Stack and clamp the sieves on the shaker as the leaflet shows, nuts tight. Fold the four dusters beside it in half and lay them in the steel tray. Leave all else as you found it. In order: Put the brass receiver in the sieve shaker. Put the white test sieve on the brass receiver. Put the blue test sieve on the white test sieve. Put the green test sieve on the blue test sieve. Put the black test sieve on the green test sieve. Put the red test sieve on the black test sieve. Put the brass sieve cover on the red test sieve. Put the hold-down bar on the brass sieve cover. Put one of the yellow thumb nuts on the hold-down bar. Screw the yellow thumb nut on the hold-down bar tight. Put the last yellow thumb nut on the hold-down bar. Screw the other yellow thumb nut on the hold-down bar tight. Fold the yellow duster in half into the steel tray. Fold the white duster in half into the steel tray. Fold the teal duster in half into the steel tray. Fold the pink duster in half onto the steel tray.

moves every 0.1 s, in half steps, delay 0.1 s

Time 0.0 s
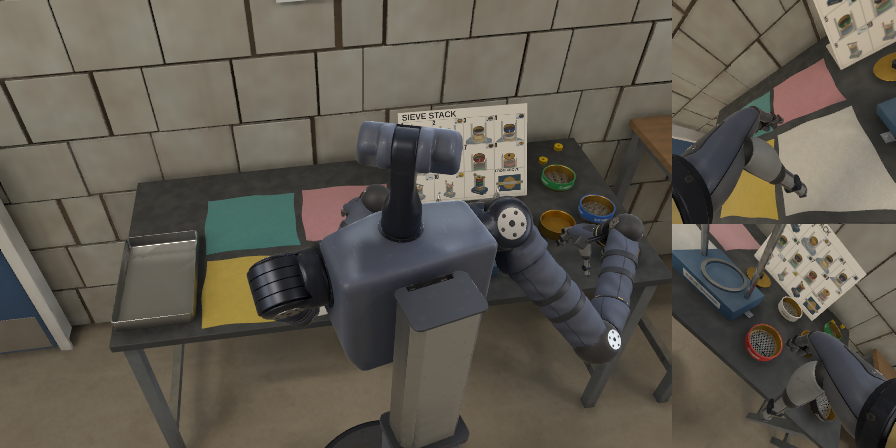C544 R648795523500600500466500594096t515488623i521606624m504606625r487607622l472604602e626761431 L510779537500600500534500406096t515512623i521394624m504394625r487393622l472396602e469776470

hold
R500494500 L500494500
R500482500e500482500 L500482500e500482500
R500466500e500464500 L500466500e499464499
R499454499e500456500 L499454499e500456500
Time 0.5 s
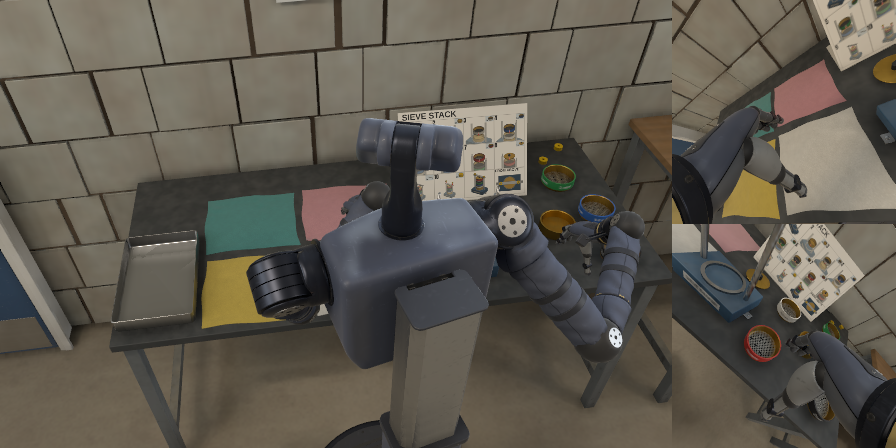C544 R649791523500600500466500594096t515488623i521606624m504606625r487607622l472604602e626757431 L510774537500600500534500406096t515512623i521394624m504394625r487393622l472396602e469772470

R499448499e503456500 L499448499e503456506
R500454500e503458500 L500454500e503458503
R500460500e500460500 L500460500e500460500
R500460500e500460500 L500462500e500460500
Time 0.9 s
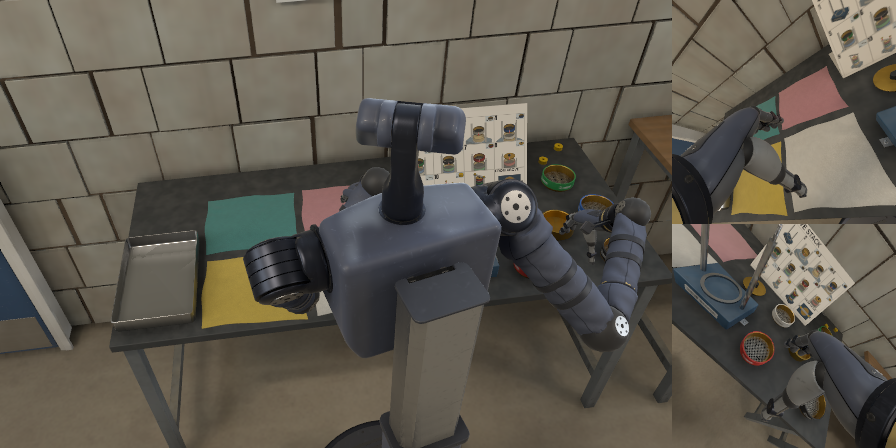C544 R648781523500600500466500594096t515488623i521606624m504606625r487607622l472604602e626747431 L510764537500600500534500406096t515512623i521394624m504394625r487393622l472396602e469762470

R500464500e497462500 L500464500e499462499
R499476499e496466501 L500474500e497466494
R499490499
hold
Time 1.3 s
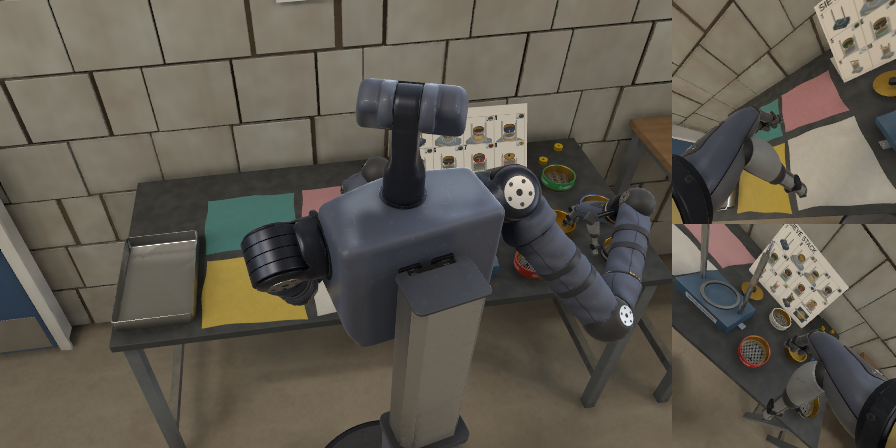C544 R648775522500600500466500594096t515488623i521606624m504606625r487607622l472604602e626741431 L510759537500600500534500406096t515512623i521394624m504394625r487393622l472396602e469756470

hold
hold
hold
hold
R498496504503500500500
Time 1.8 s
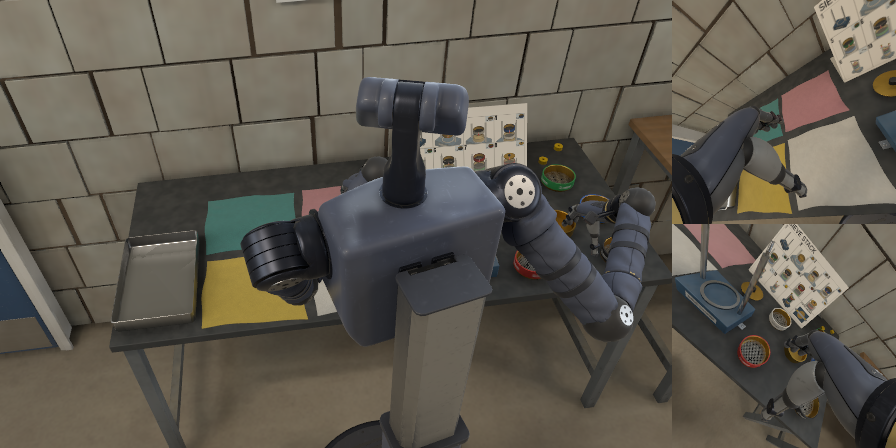C544 R648775523500600500466500594096t515488623i521606624m504606625r487607622l472604602e626741431 L510759537500600500534500406096t515512623i521394624m504394625r487393622l472396602e469756470

R495494510506498500500
R493488517510496499500e504494499
R490482525516496499500e509490498
R488474532518494500500e507492499
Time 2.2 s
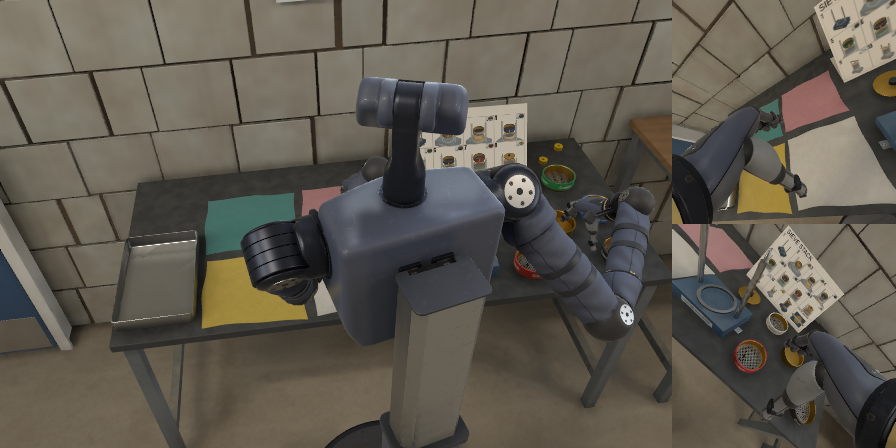C544 R647773526500600506464495593096t515488623i521606624m504606625r487607622l472604602e626741431 L510759537500600500534500406096t515512623i521394624m504394625r487393622l472396602e469756470

R485468537524494500500e508492500
R481460544528494502500e509490498
R478452547532492503500e510490499
R476444551537494502500e510488499
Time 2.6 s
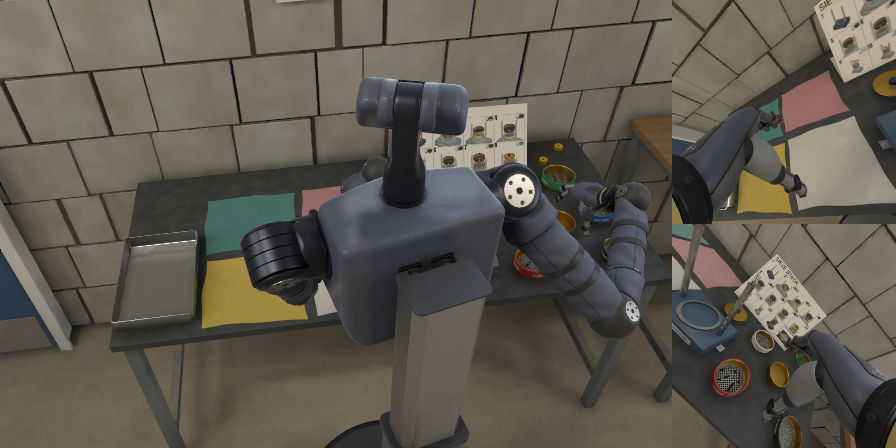C544 R643764537498596528459474588096t515488623i521606624m504606625r487607622l472604602e629738431 L510759537500600500534500406096t515512623i521394624m504394625r487393622l472396602e469756470

R475438552540496502500e511486498
R473430551541498504500e513484499
R473424551541500506500e513484499
R476420548543502509500e514484501
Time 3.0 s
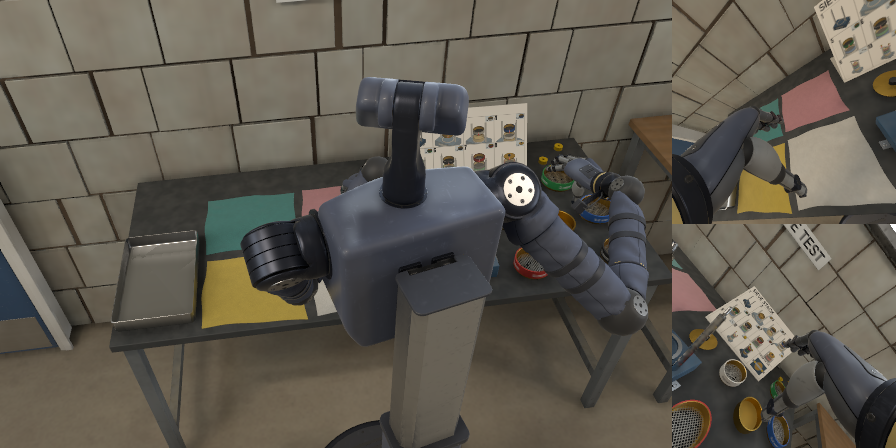C544 R637748550495583555459448575096t515488623i521606624m504606625r487607622l472604602e632734431 L510759537500600500534500406096t515512623i521394624m504394625r487393622l472396602e469756470

R482418546543508509500e514484501
R486416542540512512500e514482501
R494418535537516515500e515480502
R503426530534522517500e514480501
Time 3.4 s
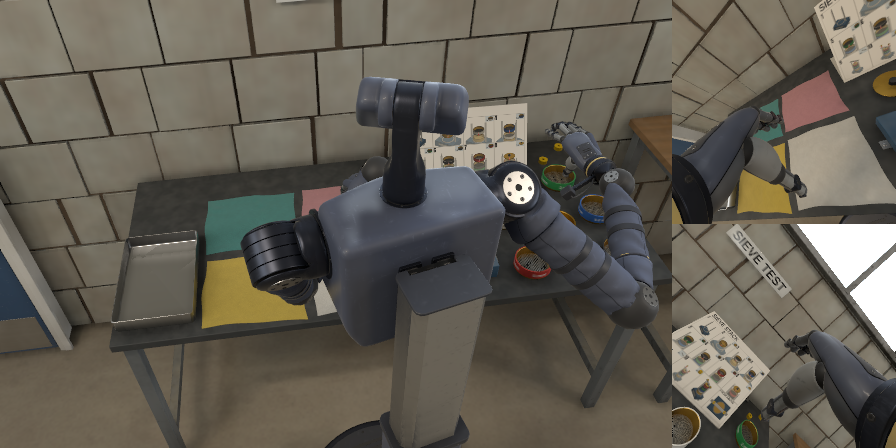C544 R634729560494562578471424558096t515488623i521606624m504606625r487607622l472604602e636729432 L510759537500600500534500406096t515512623i521394624m504394625r487393622l472396602e469756470

R511436525529526520500e514482504
R519450521522530521500e514482504
R526466517513536521500e515480505
R533486510506538522500e515478505
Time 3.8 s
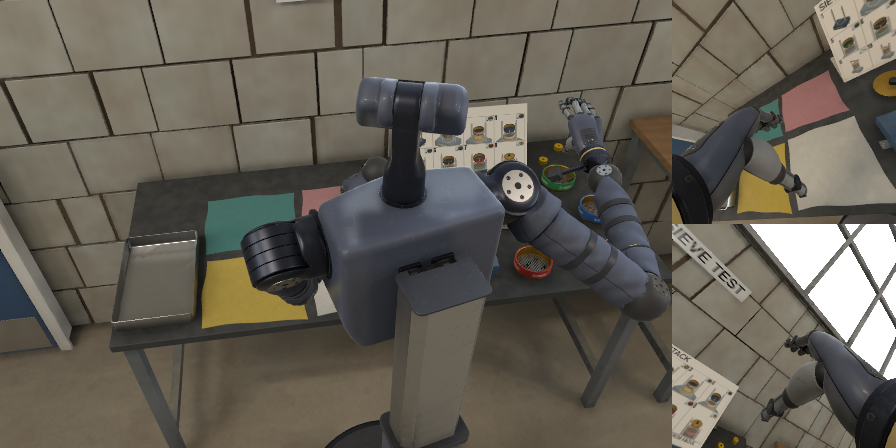C544 R639717565505548588496412548096t515488623i521606624m504606625r487607622l472604602e639724432 L510759537500600500534500406096t515512623i521394624m504394625r487393622l472396602e469756470

R535506503496540522500e515478505
R534526496486542523500e515478508
R532548488473540521500e515476508
R534564478464540516500e515478508
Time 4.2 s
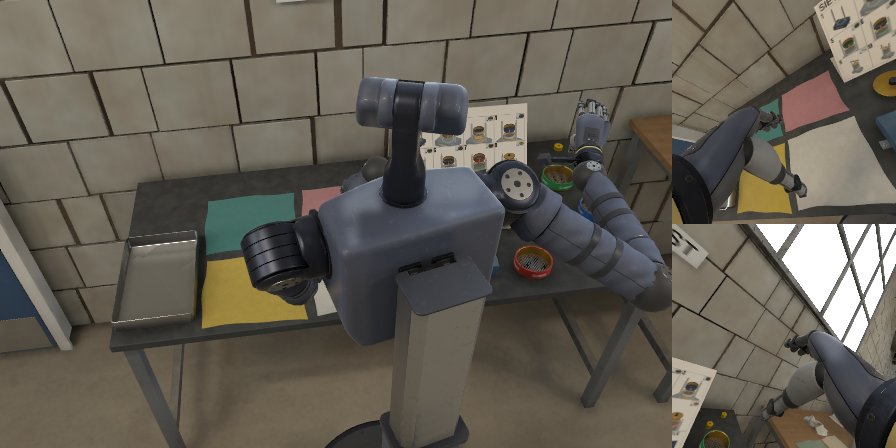C544 R647723564522559578526420554096t515488623i521606624m504606625r487607622l472604602e643719434 L510759537500600500534500406096t515512623i521394624m504394625r487393622l472396602e469756470

R536574465453538510500e512482511
R536570459447530504500e508492509
R533558459448518501500e505498509
R528544462449506500500e502502509
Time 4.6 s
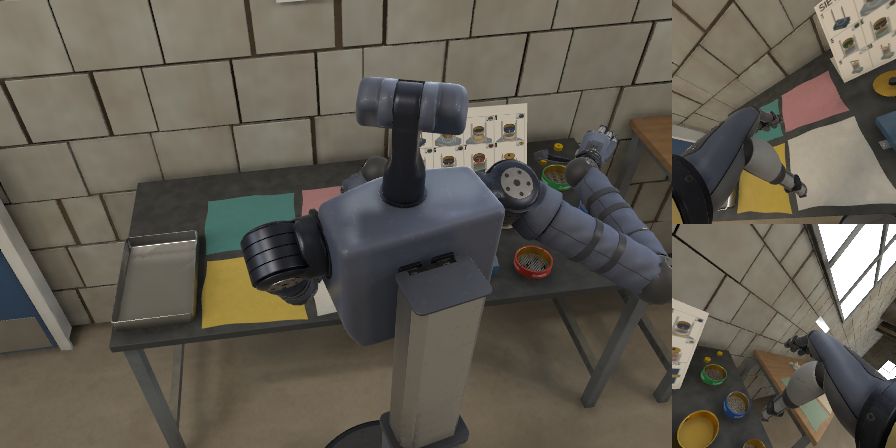C544 R655739554533583545544445571096t515488623i521606624m504606625r487607622l472604602e644717436 L510759537500600500534500406096t515512623i521394624m504394625r487393622l472396602e469756470

R522532467453496499500e500506508
R513526470457488501500e498510507
R503522470460484504500e498510507
R497518473464480505500e498510507
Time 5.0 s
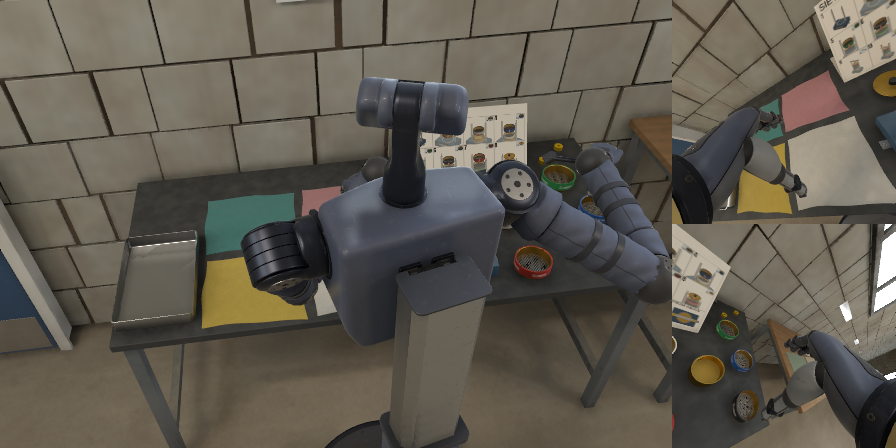C544 R658746546530594517538472588096t515488623i521606624m504606625r487607622l472604602e644719437 L510759537500600500534500406096t515512623i521394624m504394625r487393622l472396602e469756470

R491512475470476508500e497510505
R490506477474476510500e497510505
R490500480478476512500e498508507
R488496484485476513500e498508507
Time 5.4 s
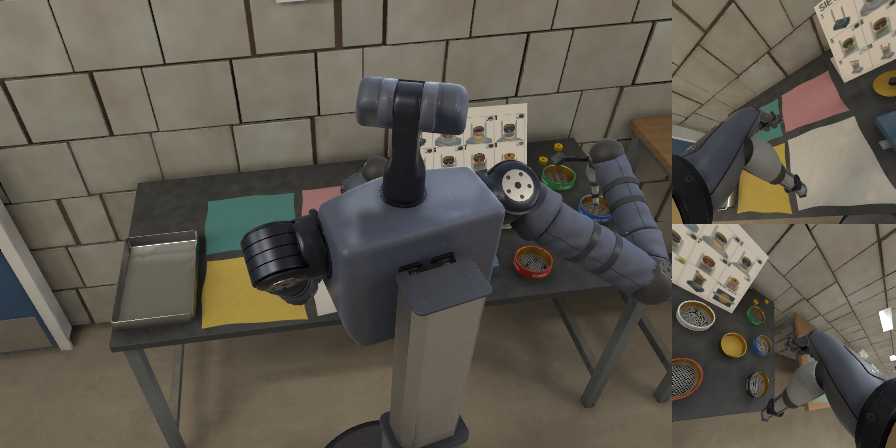C544 R656748541521598502522494597096t515488623i521606624m504606625r487607622l472604602e643721438 L510759537500600500534500406096t515512623i521394624m504394625r487393622l472396602e469756470

R489490488491480516500e500508506
R491486490493482517500e500506506
R493484493496484514500e500504506
R495484494499488514500e500504506
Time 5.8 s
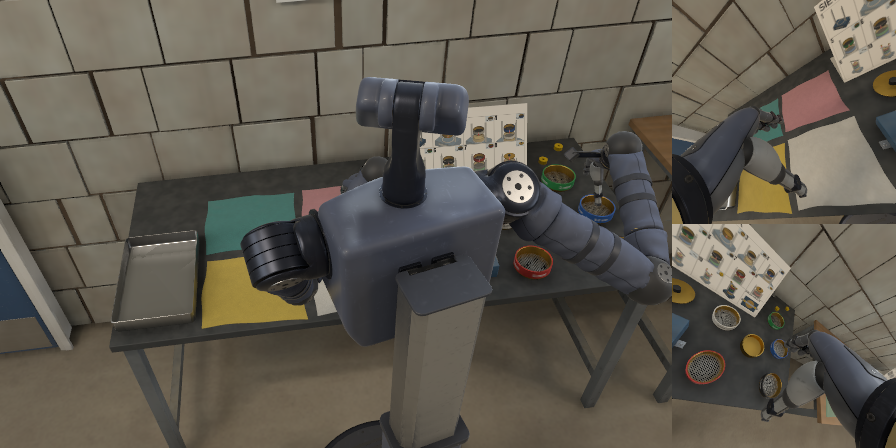C544 R653745538510600499508501600096t515488623i521606624m504606625r487607622l472604602e643723440 L510758537500600500534500406096t515512623i521394624m504394625r487393622l472396602e469756470

R495486494501490513500e498504504
R496488496501492510500e500504503
R497488497501494507500
R496492498500496506500
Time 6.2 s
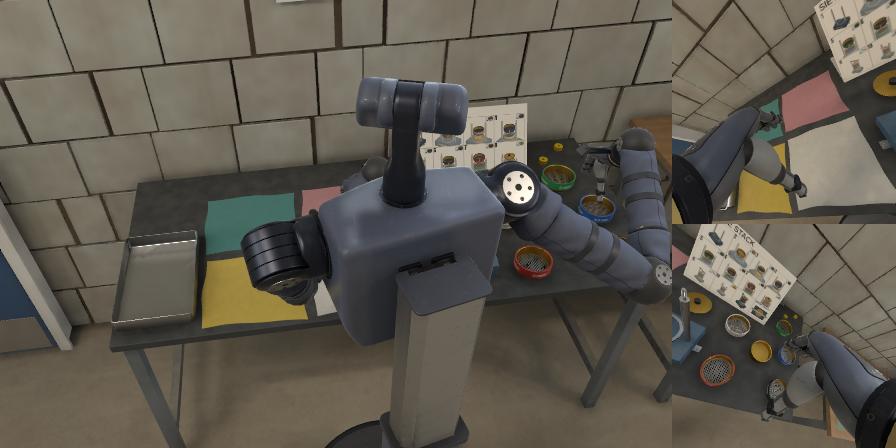C544 R652743537502600500501500600096t515488623i521606624m504606625r487607622l472604602e643724440 L510759537500600500534500406096t515512623i521394624m504394625r487393622l472396602e469756470

R497496500
R499498499501500501500
hold
hold
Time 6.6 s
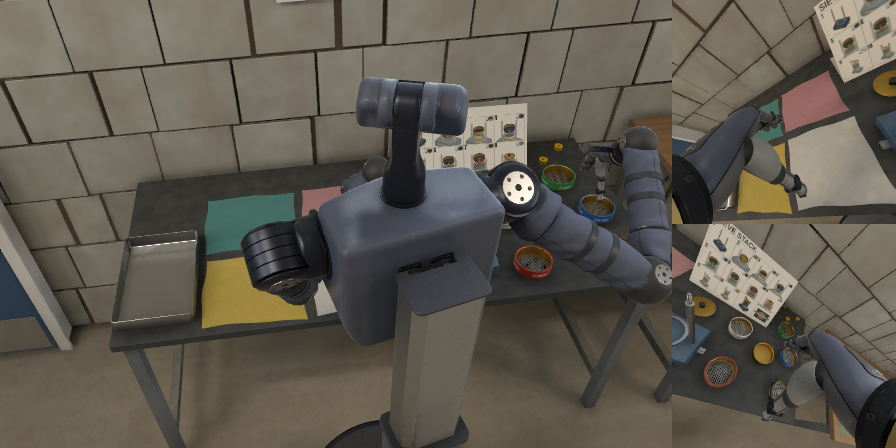C544 R652742537500600500500500600096t515488623i521606624m504606625r487607622l472604602e643724440 L510759537500600500534500406096t515512623i521394624m504394625r487393622l472396602e469756470

hold
L486502499504508499500e469500498
L470504500506516497500e437500495
L455504500509522495500e423504483
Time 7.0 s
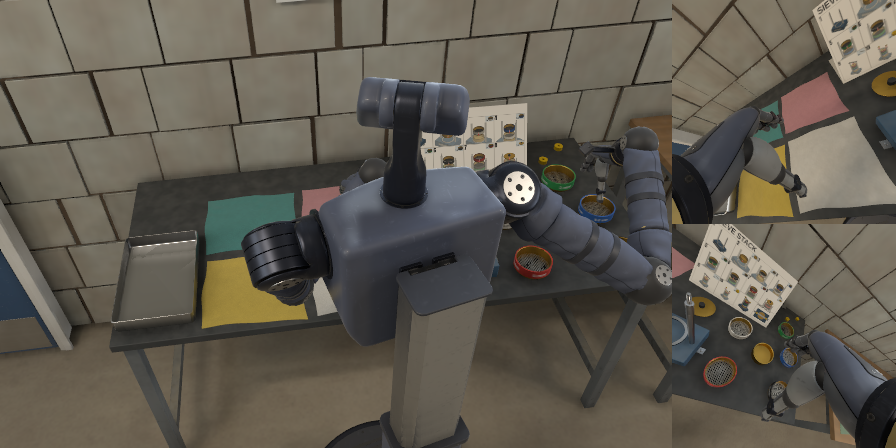C544 R652742537500600500500500600096t515488623i521606624m504606625r487607622l472604602e643724440 L507759537501600502528502404096t515512623i521394624m504394625r487393622l472396602e462756469

R497498500 L445506501510528493500e418508466
L441508500513530494500e419508455
L443506500513530494500e429510445
L443506500513530494500e434506444
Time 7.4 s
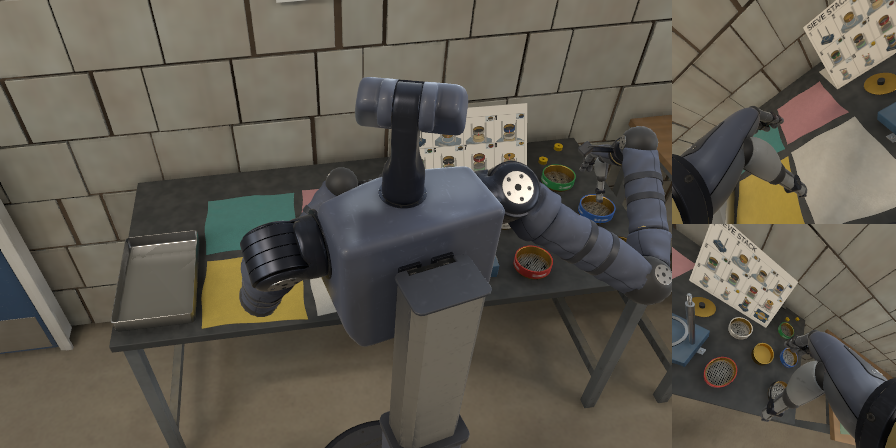C544 R652742537500600500500500600096t515488623i521606624m504606625r487607622l472604602e643724440 L495760538507599511507510401096t515512623i521394624m504394625r487393622l472396602e445758460

L442506501513530494500
L442506501512530495500
L442506501512530495500
L442508501513530494500
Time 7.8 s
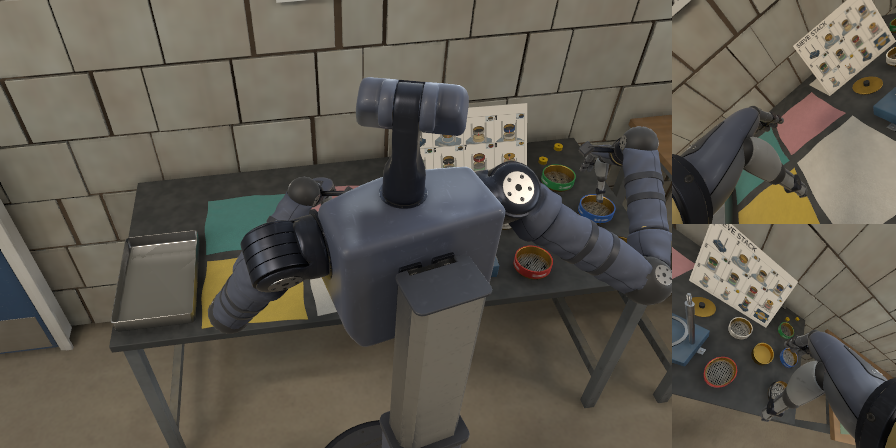C544 R652742537500600500500500600096t515488623i521606624m504606625r487607622l472604602e643724440 L483762538514598517484520403096t515512623i521394624m504394625r487393622l472396602e429755449

L442508501512530492500
L442506501512530492500
L442506504513530494500
L443508503513530494500
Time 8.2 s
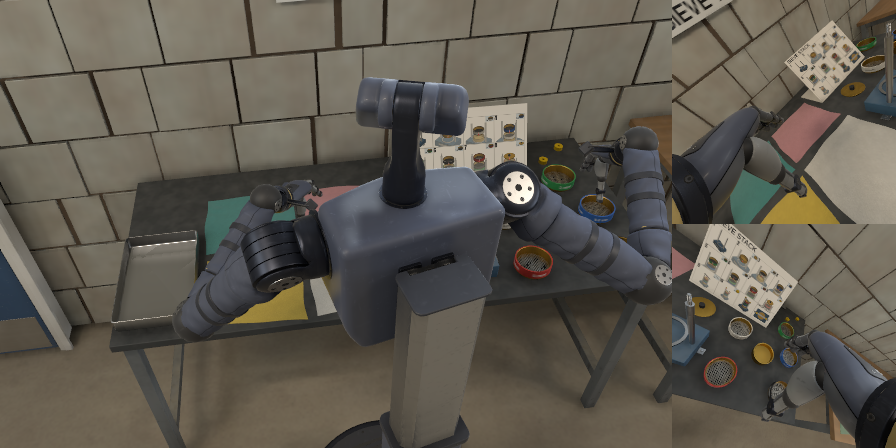C544 R652742537500600500500500600096t515488623i521606624m504606625r487607622l472604602e643724440 L470763539523595522463530412096t515512623i521394624m504394625r487393622l472396602e414747440

L442508501512530492500
L442506501512530492500
L440506502513530494500
L442506504513530494500
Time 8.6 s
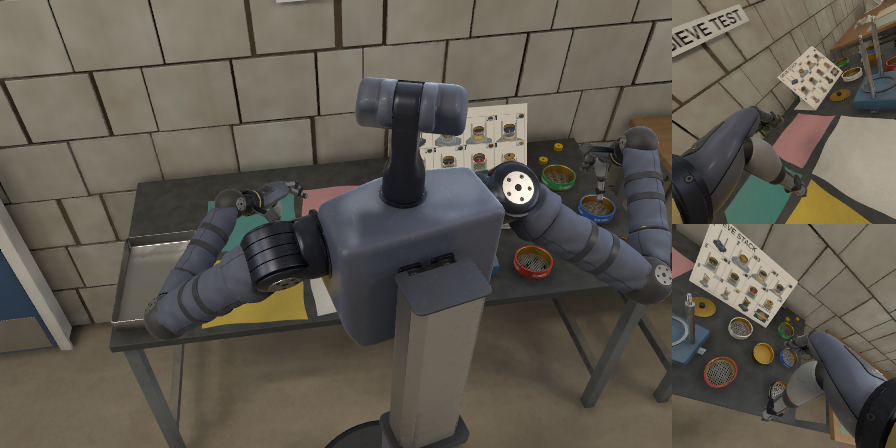C544 R652742537500600500500500600096t515488623i521606624m504606625r487607622l472604602e643724440 L458764539533591525446540426096t515512623i521394624m504394625r487393622l472396602e405739436

L443506503512530495500
L443506503512532495500
L445506504513532494500
L445506504513530494500
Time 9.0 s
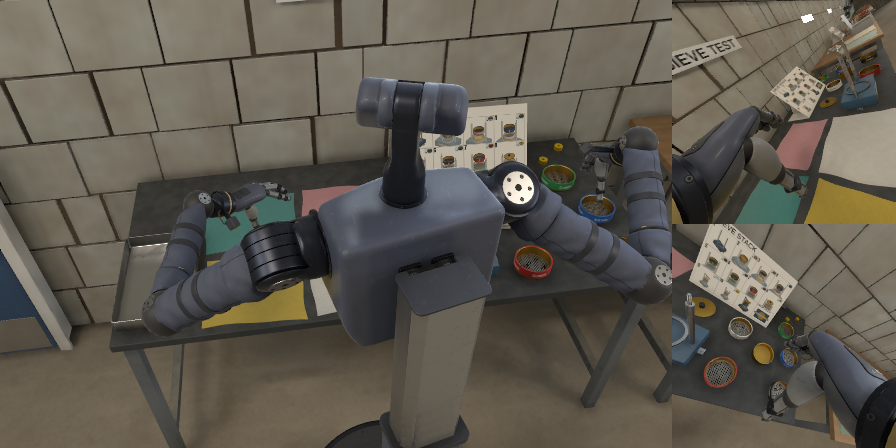C544 R652742537500600500500500600096t515488623i521606624m504606625r487607622l472604602e643724440 L445766540543587525433549444096t515512623i521394624m504394625r487393622l472396602e406739439

L445508504512530495500
L449506503512528495500
L456504502510524496500
L469504501506518497500
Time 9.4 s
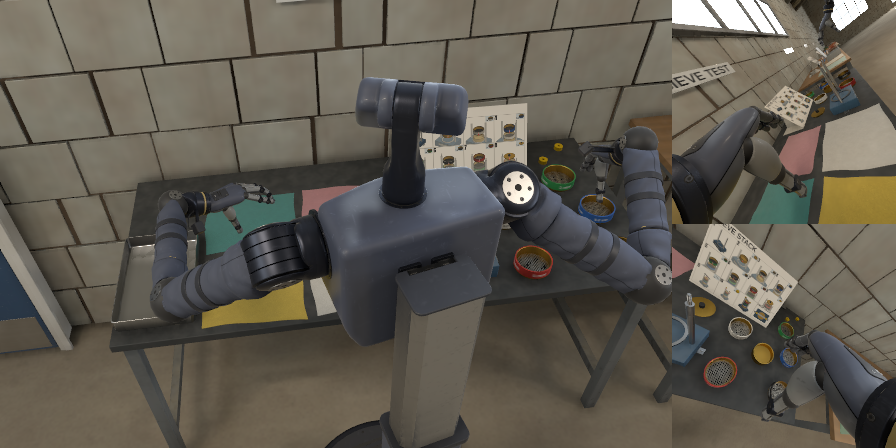C544 R652742537500600500500500600096t515488623i521606624m504606625r487607622l472604602e643724440 L434767541551583523425556464096t515512623i521394624m504394625r487393622l472396602e407738448

L480504502504512499500
L489502499
L496500498500502500500
hold
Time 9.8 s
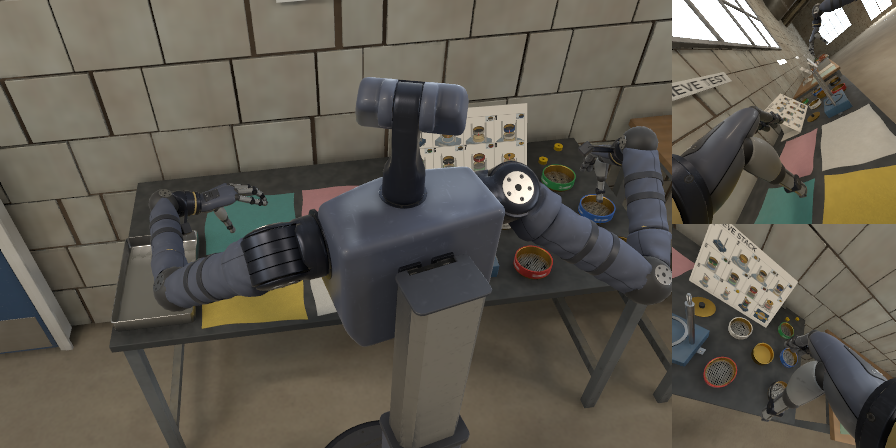C544 R652742537500600500500500600096t515488623i521606624m504606625r487607622l472604602e643724440 L431767541553582522424558470096t515512623i521394624m504394625r487393622l472396602e408737452

hold
hold
B500500503
B499500509
B498500516
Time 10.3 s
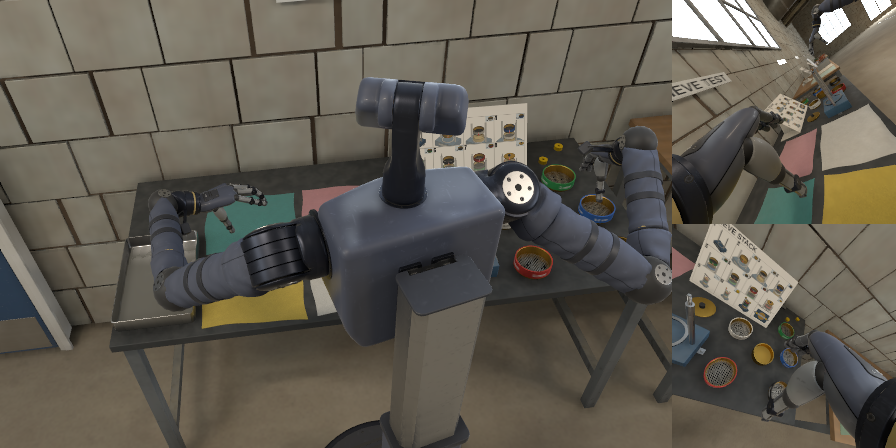C544 R651742538500600500499500600096t515488623i521606624m504606625r487607622l472604602e643724442 L430767540553582522424557469096t515512623i521394624m504394625r487393622l472396602e408737451

B497500522
B497500527
R499500501 B496500533
L497500500 B495500539
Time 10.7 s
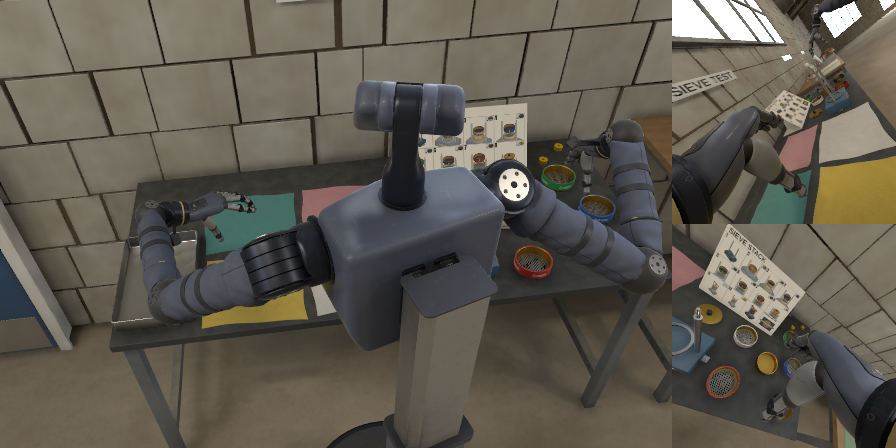C544 R643742545500600500493500600096t515488623i521606624m504606625r487607622l472604602e642724447 L423767532552582525427557464096t515512623i521394624m504394625r487393622l472396602e407737443

B495500544
R499498499 B494500549
B493500554
B493500559
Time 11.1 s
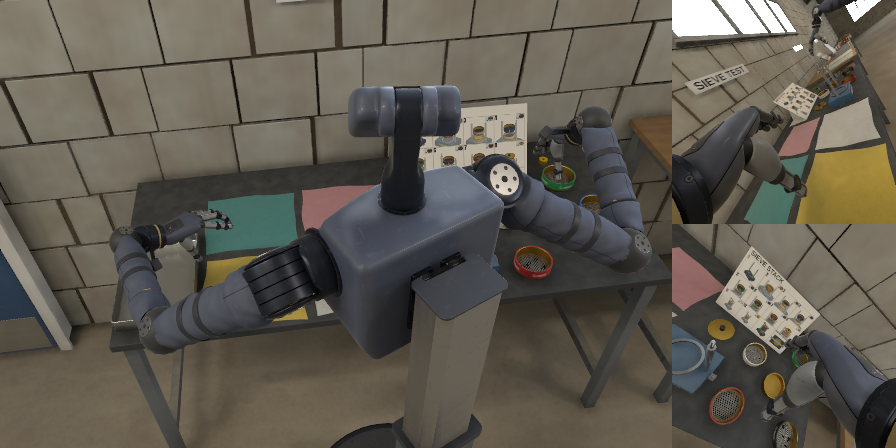C544 R624742561500600500477500597096t515488623i521606624m504606625r487607622l472604602e639724464 L409767511547582533433557452096t515512623i521394624m504394625r487393622l472396602e408737419

R500500500 B493500564
B492499568
L499500499 B491499571
L500500497 B491499573
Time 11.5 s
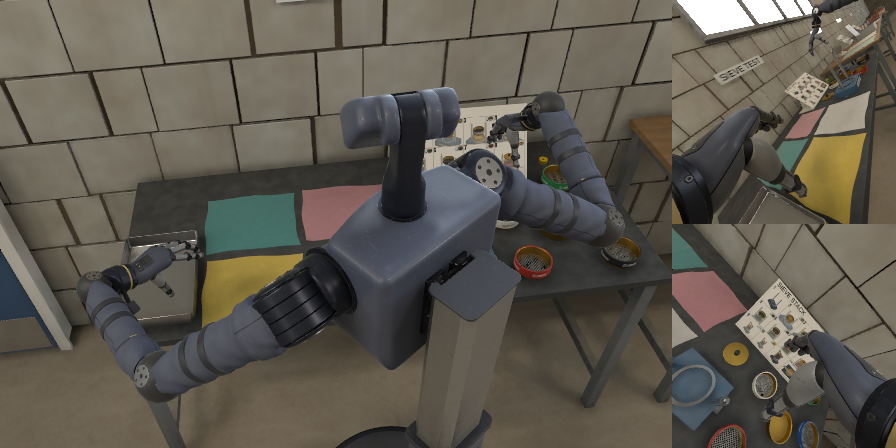C544 R596742575500600500457500590096t515488623i521606624m504606625r487607622l472604602e630724484 L396767482539582542445557440096t515512623i521394624m504394625r487393622l472396602e413737392

B491499576
B491499578
B490499580
B490499582
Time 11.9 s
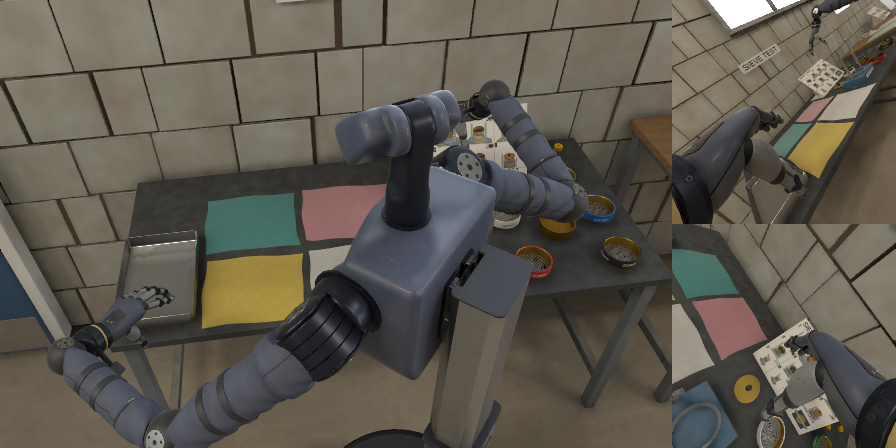C544 R560742583500600500437500577096t515488623i521606624m504606625r487607622l472604602e616724503 L389767445528582550461558428096t515512623i521394624m504394625r487393622l472396602e427737362

R499500499 B490499583
B490499583
R500498500 B490499583
B490499583
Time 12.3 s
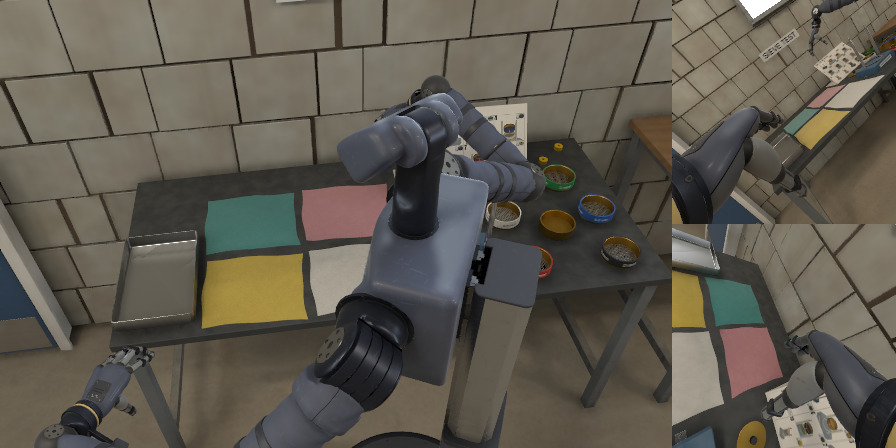C544 R522742583500600500419500559096t515488623i521606624m504606625r487607622l472604602e596724520 L391767405514582556480558421096t515512623i521394624m504394625r487393622l472396602e450737335

B490499583
B491499581
B491499579
B491499577
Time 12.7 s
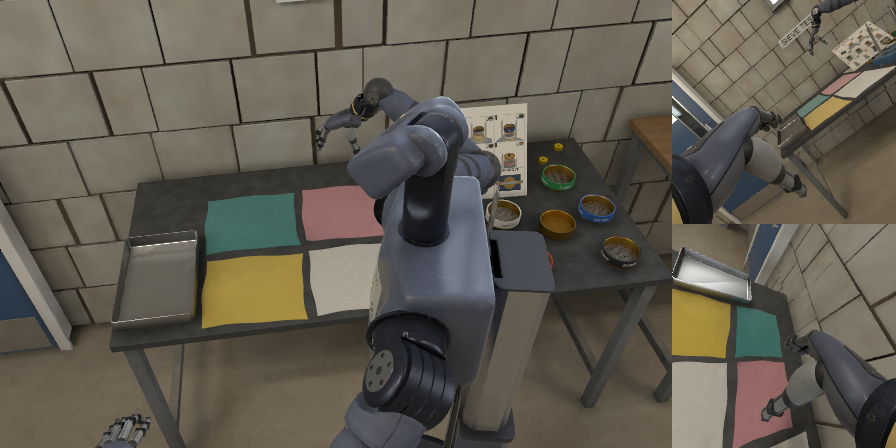C544 R485742573500600500407500536096t515488623i521606624m504606625r487607622l472604602e572723531 L403767368499582558501558418096t515512623i521394624m504394625r487393622l472396602e477737315

B491499574
B491499571
B492499567
B493499563
